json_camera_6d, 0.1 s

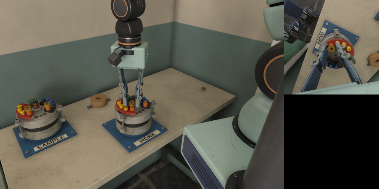R -33 16 664, 0 85 52, -98 -9 16, 27. Base. Camera 513, 0 -86 -52
{"arm": {"position": [-0.033, 0.016, 0.664], "rotation": [-0.186, 0.511, -0.839, -0.983, -0.093, 0.161], "gripper": 0.027}, "base": [0.000, 0.000, 0.000]}

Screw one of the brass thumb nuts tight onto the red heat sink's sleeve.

{"arm": {"position": [-0.033, 0.016, 0.664], "rotation": [0.279, 0.497, -0.822, -0.960, 0.145, -0.238], "gripper": 0.027}, "base": [0.000, 0.000, 0.000]}
